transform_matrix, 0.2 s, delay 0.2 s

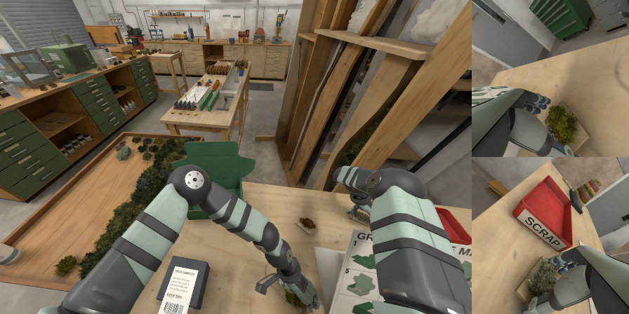R 458 -537 15, -1 0 -100, -52 -86 1, 69, tips 13 -2 106, 17 81 107, 3 80 105, -10 79 102. L 202 -184 23, 1 -1 -100, 60 80 0, 81, tips 12 10 103, 18 -89 104, 4 -90 105, -11 -90 102. Base. Head 0 43. Camera 138 -3 666, 73 0 -68, 0 -100 0
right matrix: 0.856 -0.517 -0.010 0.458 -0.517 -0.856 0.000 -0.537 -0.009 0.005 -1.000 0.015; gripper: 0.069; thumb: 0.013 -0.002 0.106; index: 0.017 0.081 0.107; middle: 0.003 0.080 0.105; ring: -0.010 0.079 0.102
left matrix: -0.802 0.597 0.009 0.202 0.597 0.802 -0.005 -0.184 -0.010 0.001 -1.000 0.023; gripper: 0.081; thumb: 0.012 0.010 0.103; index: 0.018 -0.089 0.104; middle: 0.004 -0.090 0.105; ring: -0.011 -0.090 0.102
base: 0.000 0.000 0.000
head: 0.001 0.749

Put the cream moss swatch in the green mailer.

right matrix: 0.856 -0.517 -0.010 0.459 -0.518 -0.856 -0.001 -0.537 -0.008 0.006 -1.000 0.079; gripper: 0.054; thumb: 0.013 0.007 0.107; middle: 0.003 0.074 0.105; ring: -0.010 0.076 0.102
left matrix: -0.802 0.597 0.009 0.202 0.597 0.802 -0.005 -0.184 -0.010 0.001 -1.000 0.024; middle: 0.004 -0.089 0.105
